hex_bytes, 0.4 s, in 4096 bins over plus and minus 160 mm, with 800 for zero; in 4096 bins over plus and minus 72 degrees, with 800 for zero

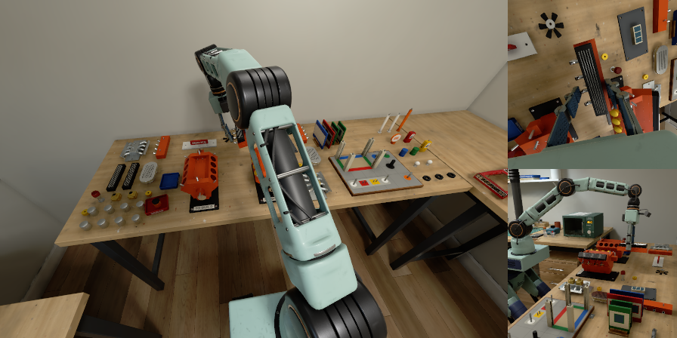R -63 449 646, 25 97 3, 96 -25 14, 56. Base. Camera 1393, 0 71 70, 100 0 0

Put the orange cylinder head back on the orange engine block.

41682B7615ED7FE800A6C800800800
